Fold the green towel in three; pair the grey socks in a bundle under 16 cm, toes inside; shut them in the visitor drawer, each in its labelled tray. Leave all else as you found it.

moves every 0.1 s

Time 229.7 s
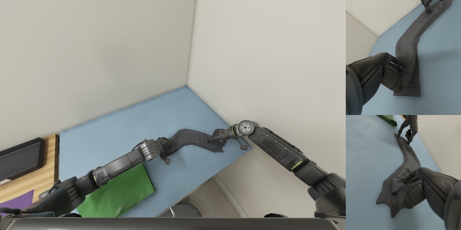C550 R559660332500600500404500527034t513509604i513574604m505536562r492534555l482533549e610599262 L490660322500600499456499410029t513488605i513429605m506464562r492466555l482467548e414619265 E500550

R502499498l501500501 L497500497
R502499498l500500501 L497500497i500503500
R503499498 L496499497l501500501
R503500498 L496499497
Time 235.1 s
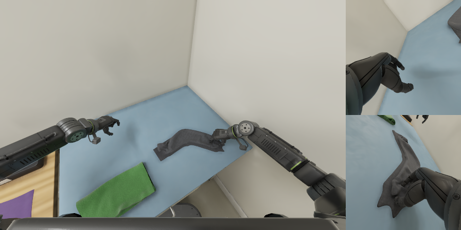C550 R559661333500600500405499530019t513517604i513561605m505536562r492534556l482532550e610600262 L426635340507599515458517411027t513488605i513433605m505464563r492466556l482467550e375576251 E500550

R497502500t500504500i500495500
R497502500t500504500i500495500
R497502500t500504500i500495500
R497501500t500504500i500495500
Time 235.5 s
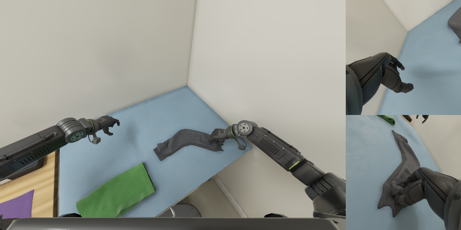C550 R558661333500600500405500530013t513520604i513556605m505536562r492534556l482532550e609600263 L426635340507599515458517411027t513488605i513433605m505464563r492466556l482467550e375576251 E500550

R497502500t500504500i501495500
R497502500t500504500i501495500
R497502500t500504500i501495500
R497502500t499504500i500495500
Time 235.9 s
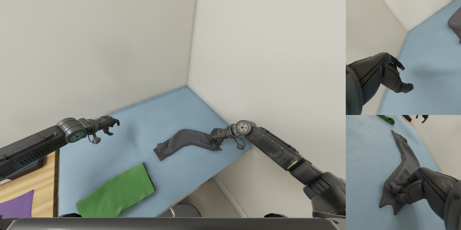C550 R557661334500600500405500530005t513525605i514550605m505536562r492534556l482532550e608601263 L426635340507599515458517411027t513488605i513433605m505464563r492466556l482467550e375576251 E500550

Rt499505500i500495500
R499502499t500505500i501495500
Rt500505500i500495500
Rt500506500i501495499
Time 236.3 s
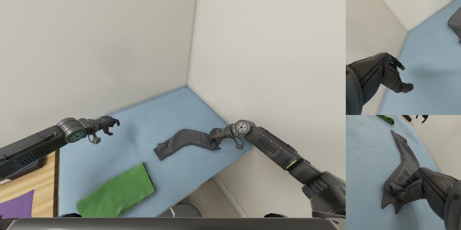C550 R556661334500600500405500530000t512529605i514545606m505536562r492534556l482532550e608601264 L426635340507599515458517411027t513488605i513433605m505464563r492466556l482467550e375576251 E500550

Rt500507499i501494498
Rt500508499i500497499
Rt501509497i501494498
Rt501515495i502488495m500500498r500500498l501501498
R498495500500499500500t502520492i503482492m500500497
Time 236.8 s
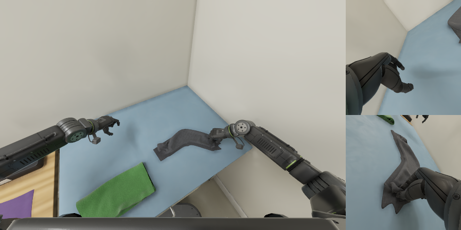C550 R556661334500600500405500530000t512529606i514543605m505536562r492534556l482533550e608601264 L426635340507599515458517411027t513488605i513433605m505464563r492466556l482467550e375576251 E500550

R494484501500498500500r500500497
R489472502500496500500m500500497l500500498
R486464503500495500500m500500497r500500498
R485464503500495500500r500500498l500500498
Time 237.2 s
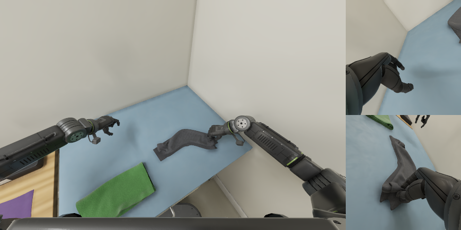C550 R553653335500600500403500526000t513530605i515544606m505537558r492534553l482533547e608599266 L426635339507599515458517411027t513488605i513433605m505464563r492466556l482467550e374576251 E500550

R487468503500495500500m500500497r500500498l500500498
R491477502r500500498
R495487501m500500497r500500498l500501498
Rr500500498
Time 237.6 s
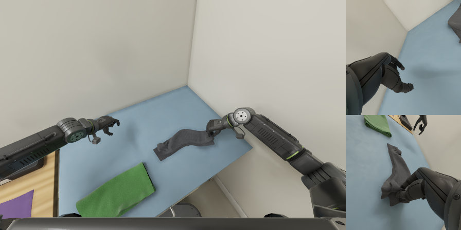C550 R549644336500600500402500522000t513530605i515544606m506537555r492533550l482534545e608597269 L426635339507599515458517411027t513488605i513433605m505464563r492466556l482467550e375576251 E500550

Rm500501498r500501498l500501498
hold
Rm500501499r500501499l500501499
Rr500501499
hold
Rr500501499
hold
R497498500500498500500r499501499
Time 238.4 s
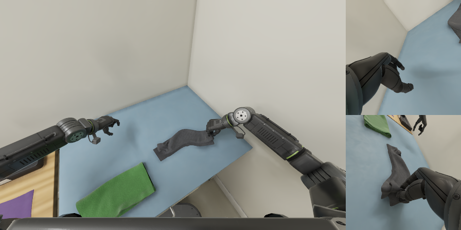C550 R549644336500600500402500522000t513530605i515544606m505538553r492535547l482535543e608597269 L426635339507599515458517411027t513488605i513433605m505464563r492466556l482467550e374576251 E500550

R485493502500493500500
R470486505500487500500e483501525
R457480507500482500500e479493537
R451478508500479500500e477484545
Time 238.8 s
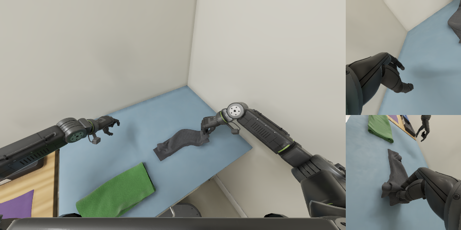C550 R540640338500600500400500509000t513530605i515544606m505538553r491536547l481535543e603597276 L426635339507599515458517411027t513488605i513433605m505464563r492466556l482467550e374576251 E500550

R448477508500478500500e474477548
R448479506500478500500e471474547
R448485500500478500500e468474543
R448494494500479501500e466478537
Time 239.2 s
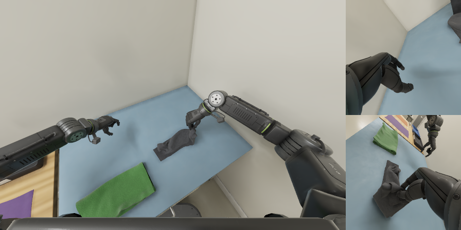C550 R521633340501600500402501481000t514530605i515544606m505538553r491536547l481535543e593589293 L426635339507599515458517411027t513488605i513433605m505464563r492466556l482467550e375576251 E500550

R451505486500480501500e466490527
R455514480500482501500
R460520476501485500500
R464524475501487500500
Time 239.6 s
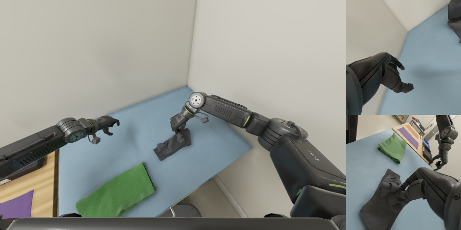C550 R506636335500600500408500461000t514530605i515544606m505538553r491536547l481535543e582588300 L426635339507599515458517411027t513488605i513433605m505464563r492466556l482467550e375576251 E500550

R469526476500490500500
R473526478500492501500
R477527481
R480526484
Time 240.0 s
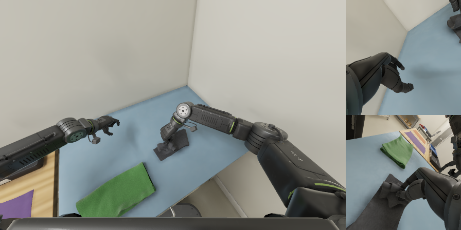C550 R494647327500600500414500450000t514530605i515544606m505538553r491536547l481535543e574593300 L426635339507599515458517411027t513488605i513433605m505464563r492466556l482467550e375576251 E500550

R482526486500499500500
R485522487
R491515491
hold
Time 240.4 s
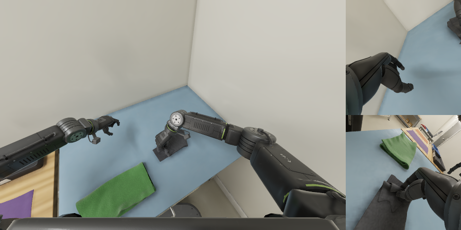C550 R488655322500600499414500449000t514531605i515544606m505538553r491536547l481535543e568597299 L426635339507599515458517411027t513488605i513433605m505464563r492466556l482467550e375576251 E500550

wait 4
R501499500
hold
hold
hold
Rt500515495i502486494m500500501r500500501
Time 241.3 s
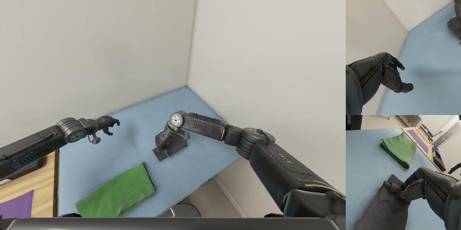C550 R488655323500600500414500449000t514531605i515544606m505538553r491536547l481535543e568598299 L426635339507599515458517411027t513488605i513433605m505464563r492466556l482467550e375576251 E500550

Rt499503498i499500499m500499504l500500501
Rt499489499i499514500m500501506r501498505l501497504
Rt499485499i499518499m500499508r501498507l501498506
Rt499484500i499519499m500498504
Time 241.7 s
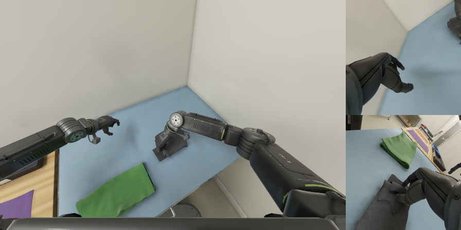C550 R488655323500600500414500449009t513524604i513554606m506538559r492534551l482533546e568598299 L426635339507599515458517411027t513488605i513433605m505464563r492466556l482467550e375576251 E500550

Rt500492500i500510499m500499503r500500504l500500503
Ri500503500m500500502
Rl500500501
hold
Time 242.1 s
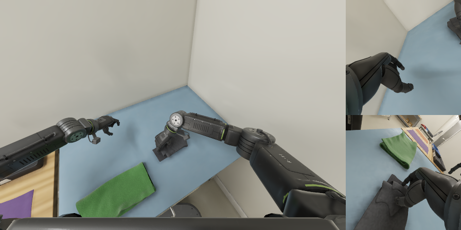C550 R488655323500600500414500449022t513516604i513564605m506536562r492534555l482533549e568598299 L426635339507599515458517411027t513488605i513433605m505464563r492466556l482467550e375576251 E500550

Ri500499500
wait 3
R502485500t500496500i500504500
R505472502t500493500i500507500e509486506
R518469511499501502500t500494500
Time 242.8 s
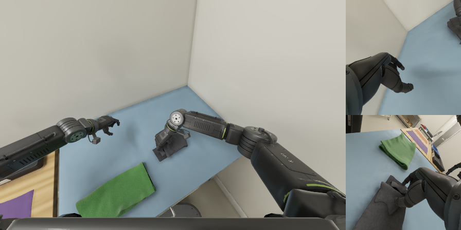C550 R488651323500600500414500449026t513513604i513566605m506537563r492534555l482533550e570596300 L426635339507599515458517411027t513488605i513433605m505464563r492466556l482467550e375576251 E500550

R532475521498501504500
R543486529497502505500
R548493533497502505500e522486500
R549498533497502505500e518485502
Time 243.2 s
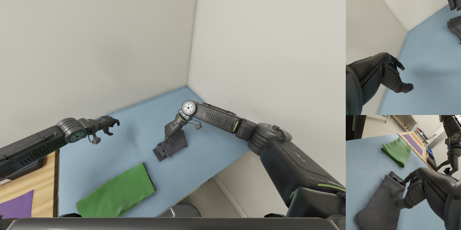C550 R501645332495600497413494451031t513509604i513570605m506537563r492534555l482533550e578592300 L426635339507599515458517411027t513488605i513433605m505464563r492466556l482467550e375576251 E500550

R549499534497502505500e514481505
R549499534497502505500e508480507
R549498533498502505500e504479509
R543498529498501505500e498482509
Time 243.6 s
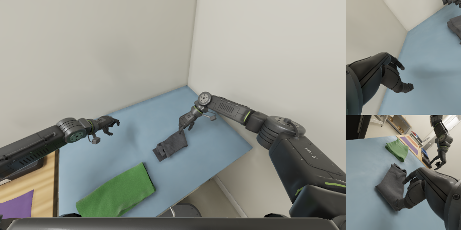C550 R516645343489599494413487453031t513509604i513570605m506537563r492534555l482533550e582585302 L426635339507599515458517411027t513488605i513433605m505464563r492466556l482467550e375576251 E500550

R534499523499501504500e494487508
R521499514499501502500
hold
hold
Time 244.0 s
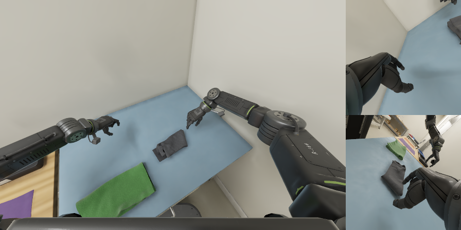C550 R527645350484598492413482454031t513509604i513570605m506537563r492534555l482533550e581582303 L426635339507599515458517411027t513488605i513433605m505464563r492466556l482467550e375576250 E500550

hold
hold
hold
R493506493
R484513487
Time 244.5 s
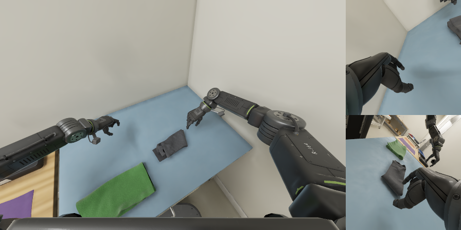C550 R527645351485598492413483454031t513509604i513570605m506537563r492534555l482533550e581582303 L426635339507599515458517411027t513488605i513433605m505464563r492466556l482467550e375576251 E500550

R475520481
R471524479500501500500
R476526482
R483526486
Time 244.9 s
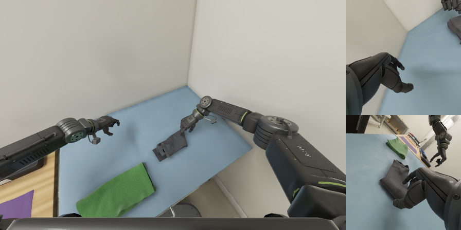C550 R517653344485599492412483455031t513509604i513570605m506537563r492534555l482533550e578587302 L426635339507599515458517411027t513488605i513433605m505464563r492466556l482467550e375576251 E500550

R491523492
R497519496
R500512498
R501505499
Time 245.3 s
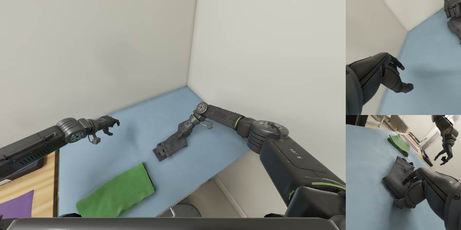C550 R515660342485598492412483455031t513509604i513570605m506537563r492534555l482533550e575591301 L426635339507599515458517411027t513488605i513433605m505464563r492466556l482467550e375576251 E500550

hold
hold
hold
R500502498t500506500i500495500
R499502498e498499501
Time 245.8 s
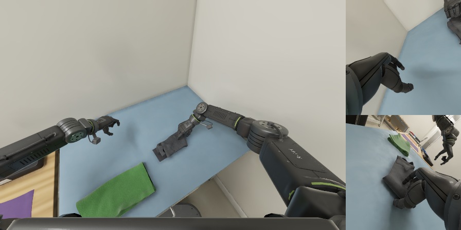C550 R515661342485599492412483455030t513510604i513569605m506537563r492534555l482533550e575591302 L426635339507599515458517411027t513488605i513433605m505464563r492466556l482467550e375576251 E500550

R498502497i500495500e498498502
R497502497i500495500e497500501
R497502497t500504500i500495500
R497501496t500504500
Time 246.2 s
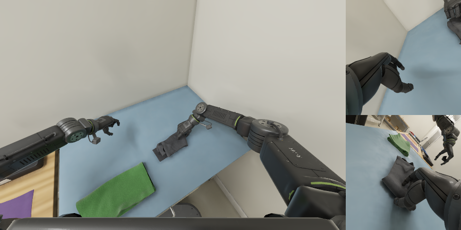C550 R514661342485599492412483455024t513513604i513564605m506537563r492534555l482533550e575590302 L426635339507599515458517411027t513488605i513433605m505464563r492466556l482467550e375576251 E500550

R497501496t500504500i500496500
Rt500504500i500496500
R498501497t500504500i500496500
R497501497t500504500i500496500
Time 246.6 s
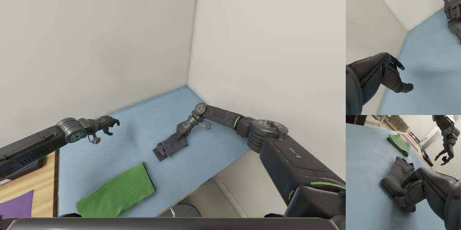C550 R513661341485599492412483455019t513516604i513559605m506537563r492534555l482533550e575590302 L426635339507599515458517411027t513488605i513433605m505464563r492466556l482467550e375576251 E500550

R497501496t500504500i500496500
R497501497t500504500i500496500
R498501497t500504500i500496500
R498501497t500504500i500496500
